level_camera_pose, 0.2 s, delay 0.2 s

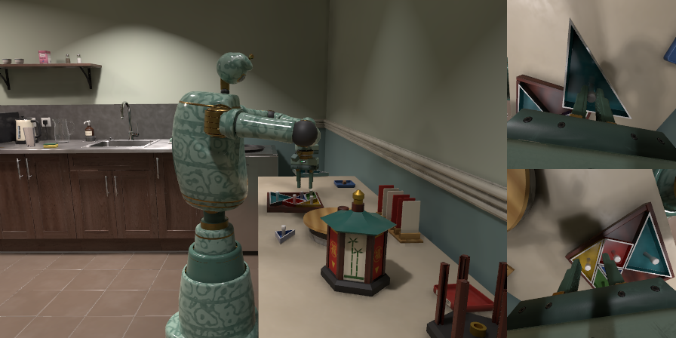R 216 389 1530, 1 100 0, -92 1 39, 40. L 266 374 1834, 0 100 1, 100 0 8, 15. Base. Camera 509, 0 20 98, 100 1 0
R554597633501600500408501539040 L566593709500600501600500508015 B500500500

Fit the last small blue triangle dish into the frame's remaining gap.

R544598605500600499408500540040 L552594688501600501585499552000
